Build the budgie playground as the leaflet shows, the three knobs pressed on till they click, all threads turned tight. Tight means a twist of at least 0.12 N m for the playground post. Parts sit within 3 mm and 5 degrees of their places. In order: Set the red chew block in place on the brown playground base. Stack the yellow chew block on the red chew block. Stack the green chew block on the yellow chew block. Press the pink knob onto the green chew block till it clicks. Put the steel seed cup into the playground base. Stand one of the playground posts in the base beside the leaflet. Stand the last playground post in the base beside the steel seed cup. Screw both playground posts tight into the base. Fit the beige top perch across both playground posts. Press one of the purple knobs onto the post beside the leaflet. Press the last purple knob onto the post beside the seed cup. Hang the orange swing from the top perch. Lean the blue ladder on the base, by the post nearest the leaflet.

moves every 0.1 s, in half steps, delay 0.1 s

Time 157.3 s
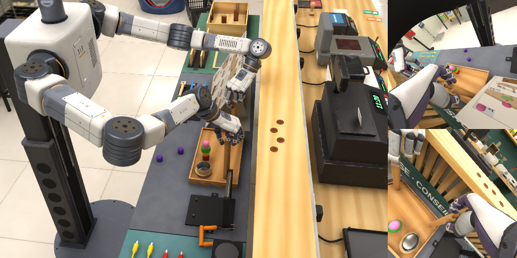C540 R529725500500600500599500510019t515530625i523564626m506565626r490540566l479539559e458662430 L540725557501600500577499563030t515476624i523431625m507431625r490460566l479461559e489679602

Rt500502499i500498499m500499499
Rt501512497i499494498m500496498r500500498l500501499
R500502500t502522492i499491496m500492495r500500497l500500497
Rt503525490i498489496m499490495l501500497
Ri498488496m499490496r500500497l501500497
Rt503524491m499489496r500500497l501501497
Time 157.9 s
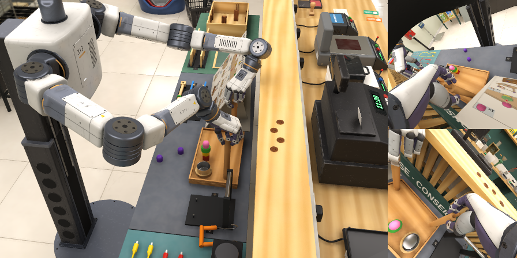C540 R529725500500600500599500510014t515533624i524562625m506562624r490540563l479539557e458662430 L540725557501600500577499563030t515476624i523431625m507431625r490460566l479461559e489679602

Ri498487496
Rr500500497l500500498
R501500498500506500500t502522492i498489496m500491496l500500498e503494502
R500500500500516500500t502521492m500492496r500501497l500500498e507494508
R502500501500524500500t502519493i498490497m500493497l500501498
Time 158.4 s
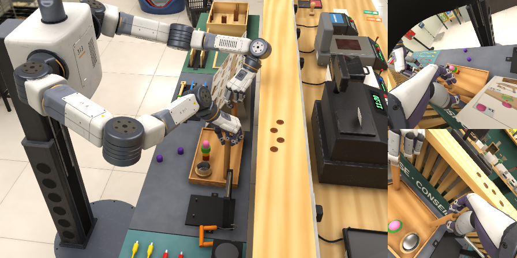C540 R529725500500600500600500509013t515533624i524561625m505561625r490540559l479540553e458661430 L540725557501600500577499563030t515476624i523431625m507431625r490460566l479461559e489679602

R503500500500528500500i499491497
R501500498500530500500t504518494r499501499l500501499
R501500498500530500500l500501499
R501500498500528500500r500501499
R502500501500528500500t506518494r500501499
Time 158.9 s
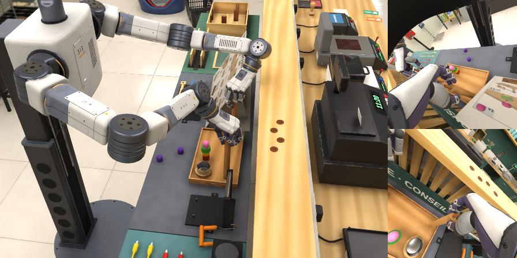C540 R529725501500600500599500485013t512533624i525561625m505561625r490542557l478541551e461662434 L540725557501600500577499564030t515476624i523431625m507431625r490460566l479461559e489679602

R502500501500528500500
R500500500500528500500t508518494
R500500500500524500500
R501500498500518500500e509496514
R501500498500512500500
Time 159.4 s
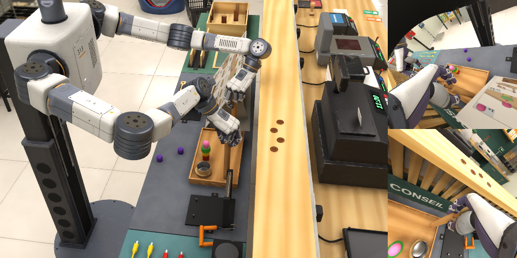C540 R529725501500600501593500463013t511533624i525560625m506562625r490543556l478541551e464664438 L540725557501600500577499563030t515476624i523431625m507431625r490460566l479461559e489679602

R501500498500510500500t510518494i497492497
R500500500500510500500
R500500500500510500500
R500500500499510502500
R502500501499510502500t510519494i498490497
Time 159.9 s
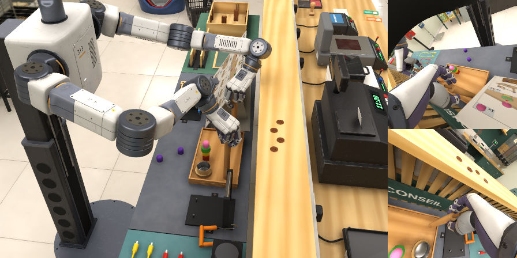C540 R529725501500600501589500454013t512533624i524561625m505561624r490543556l478541551e465664440 L540725557501600500577499563030t515476624i523431625m507431625r490460566l479461559e489679602

R502500501500510500500
R502500501500510500500
R502500501500510500500
R502500501500510500500t511518494m500494498
R502500501500498500500
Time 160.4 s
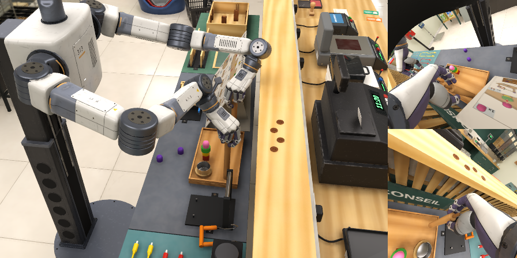C540 R529725501500600500585500447013t512533624i524561625m505561624r490543556l478541551e466664442 L540725557501600500577499563030t515476624i523431625m507431625r490460566l479461559e489679602

hold
Rt512518494
hold
hold
R499500502t508512497i498493498m500497499
Rt502503500i500498500m500499500
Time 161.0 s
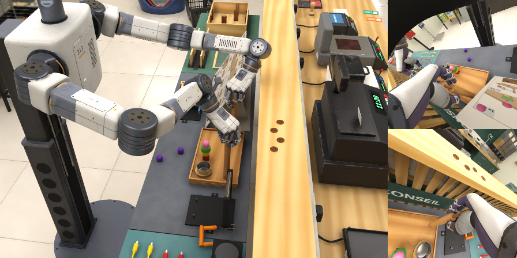C540 R529725501500600500585500448014t514532624i524562625m505561625r490543556l478541551e466664442 L540725557501600500577499563030t515476624i523431625m507431625r490460566l479461559e489679602

Rt499499500i500501500m500501500
Rt497497500i500503500m500503500
Rt498493499i500507499m500506499r500500501l500500501
Rt499492500i500507500m500508500r500500503l500499503
Rt501495500i500505500m501506500r500499503l501497504
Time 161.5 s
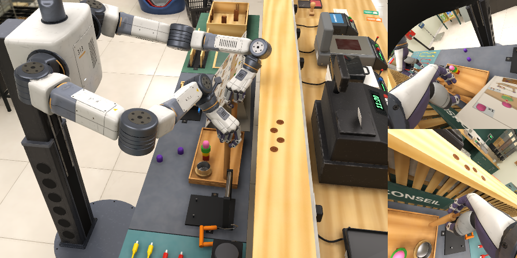C540 R529725501500600500585500448023t514527624i524567625m505566625r490542557l478541551e466664442 L540725557501600500577499563030t515476624i523431625m507431625r490460566l479461559e489679602

Ri500501500m501502500r500498507l501498505
R500490500m501500500l500499503 L500490500
R498470499r500500504l500500502 L500470500
R490444487500496497500r500500502l500500502 L492452511498490499500t500498500i500501500m500501500
R473426470499488492500r500500502 L480442530498476499500t501493499i500503499m500503499r500500498l500500499e484500578
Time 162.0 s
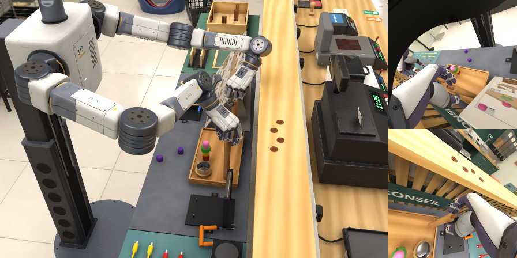C540 R529722501500600500585500448030t515524624i524569625m507569625r490541564l478539557e466663442 L540721557501600500577499564030t515476624i523431625m507431625r490460566l479461559e489678603

R452428444499478484500l501500502 L463458552496460499500t500498500i500501500m500501500r499500500l501500500e464516618
R429450417501468478500l501500502 L451486566494448501500t500494499i500503500m500503500r500500499l500500499e440534635
R415472399501464476500 L443514573493440500500t499503501i500499501m500499501r500500501l500500501e419546639
R411480391500462473500 L444524575493438500500
R411482391500460473500e316490385 L445528574493438500500
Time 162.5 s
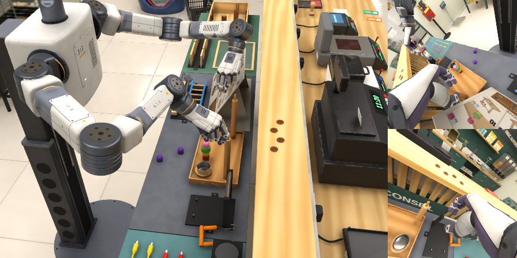C540 R514708482517599502594484470030t515524624i524569625m507569625r490541566l479539560e448657418 L530717572503600497545502589024t515472624i523433625m507433625r490460565l479461559e478684630

R412482394500460473500 L445528574493438500500
R411482396500460473500 L444530575494438498500
R410484393500462473500 L443532577494438498500
R419486402501464476500 L447532568494444498500
R430488413500468480500 L457530558496452499500
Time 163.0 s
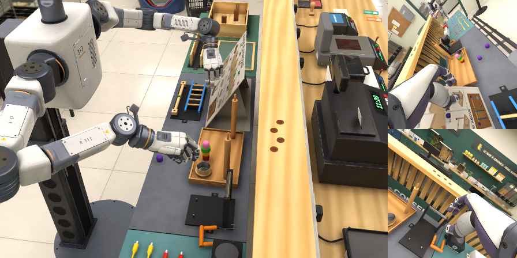C540 R493703456538592511592461503030t515524624i524569625m507569625r490541566l479539560e395654396 L516724591507600494492507599028t515475625i523432626m507432625r490460566l479461560e449685660

R442490424500472483500 L466528549496458499500
R454492438502478484500 L475524541496466499500
R469492452501484488500 L479520532497474500500
R478492466502488491500 L485514524497482500500
R482496474500490493500e498438509 L488514519498484499500
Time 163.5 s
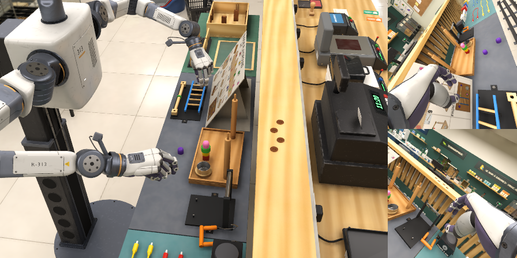C540 R479700439548585520583449521030t515524624i524569625m507569625r490541566l479539560e364642401 L507730602509599493460510591028t515475625i523432626m507432625r490460566l479461560e430668673

R482498474500492493500 L490512517500486500500
R481496476500490493500 L487512518500486500500
R479496474499490494500 L486510519498486499500
R479498474499490494500 L485512516497484500500
R478498473500490493500 L486512519497484500500
